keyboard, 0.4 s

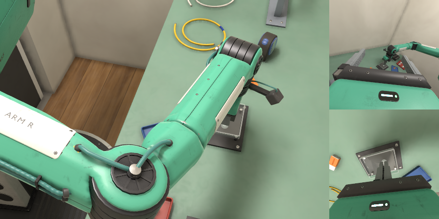R 135 739 530, 0 100 1, -35 1 -94, 2. L 102 401 910, 40 7 -91, -90 -18 -40, 110. Camera 1602, -1 80 60, 100 2 0

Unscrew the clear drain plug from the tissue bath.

R> q47 x2
